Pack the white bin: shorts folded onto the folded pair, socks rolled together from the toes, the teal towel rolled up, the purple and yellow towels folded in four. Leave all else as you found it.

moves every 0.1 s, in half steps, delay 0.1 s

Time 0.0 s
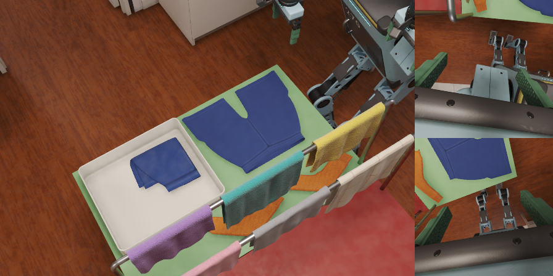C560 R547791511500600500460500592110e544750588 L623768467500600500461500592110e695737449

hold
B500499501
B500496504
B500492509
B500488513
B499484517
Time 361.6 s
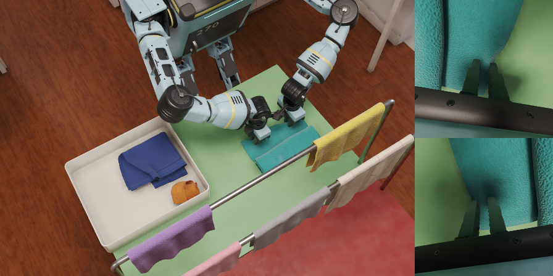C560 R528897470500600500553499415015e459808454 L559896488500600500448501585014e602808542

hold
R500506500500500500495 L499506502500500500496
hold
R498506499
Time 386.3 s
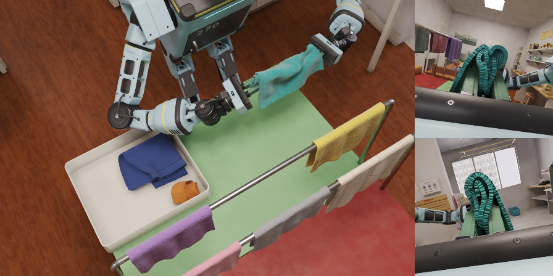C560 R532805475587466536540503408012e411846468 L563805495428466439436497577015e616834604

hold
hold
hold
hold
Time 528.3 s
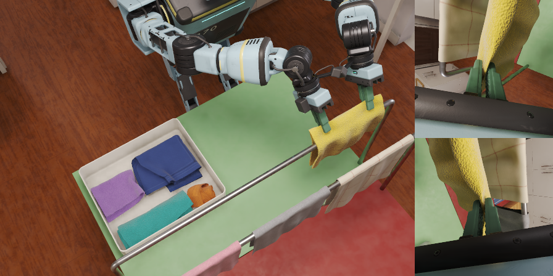C560 R570788417542576450539435435006e474764467 L600788435523576440461564566008e598778537

R499496502e500490504
L500498500
hold
hold
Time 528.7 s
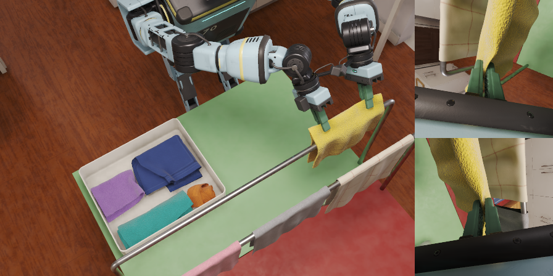C560 R569788417542576450539435435006e474762467 L600788435523576440461564566005e599778538

L498500499500500500508
hold
hold
hold
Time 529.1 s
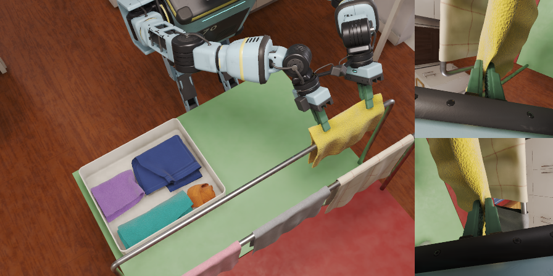C560 R569788417542576450539435435006e474762467 L600788435523576440461564566006e598778537

hold
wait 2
R500500500500500500497 L500500500500500500504
hold
hold
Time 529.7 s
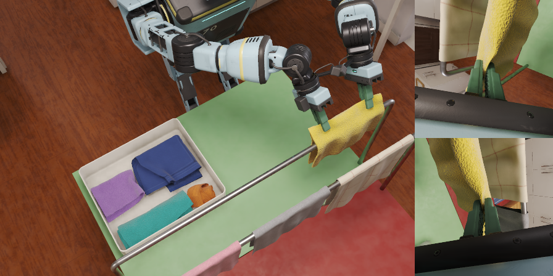C560 R569788417542576450539435435005e474762467 L600788435523576440461564566006e598778537

hold
hold
R499500502500500500504
hold
hold
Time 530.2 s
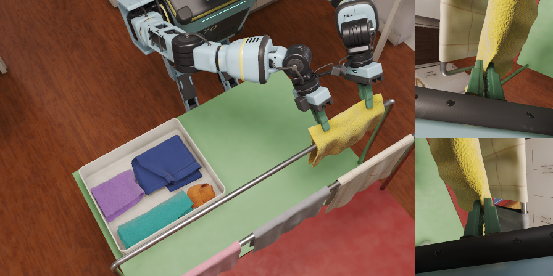C560 R569788417542576450539435435005e474762467 L600788435523576440461564566005e598778537

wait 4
R496490505 L498490505
R493478510 L494478513
R489464519 L488464521
R485458524502500501500 L486456527
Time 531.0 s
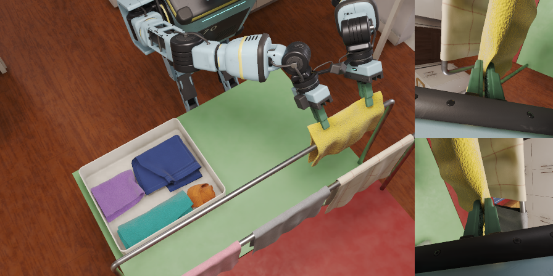C560 R569785418542576450539435435005e473761467 L599786436523576440461564566005e599777538

R483454528 L485454528
R482456529 L483456528
R481456529 L481456529
R480460530502502501500 L482458531
